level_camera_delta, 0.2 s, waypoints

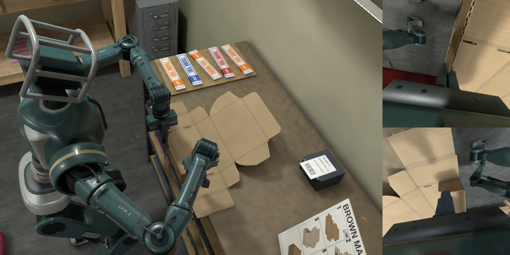R 71 1115 731, -8 96 26, -94 1 -35, 0. L -52 1179 919, 10 97 -22, 93 -1 36, 2. Base. Camera 2039, 4 77 64, 100 -5 0

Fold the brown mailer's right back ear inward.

R534503474516500506501 L500504500499500501498 B500500500
